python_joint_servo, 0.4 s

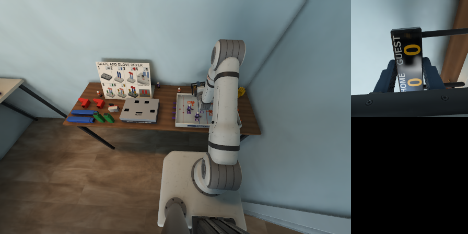R joints 2 53 122 -7 -75 84, 691 10 943, 98 9 -18, -17 -13 -98, 39. Torso joints 567. Base. Head 3 58. Camera -7 153 1584, 53 2 -85, 5 -100 0
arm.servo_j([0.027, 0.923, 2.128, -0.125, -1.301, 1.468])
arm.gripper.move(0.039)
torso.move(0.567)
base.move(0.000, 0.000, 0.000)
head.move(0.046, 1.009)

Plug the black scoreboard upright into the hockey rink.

arm.servo_j([0.148, 1.034, 2.090, -0.146, -1.540, 1.561])
arm.gripper.move(0.029)
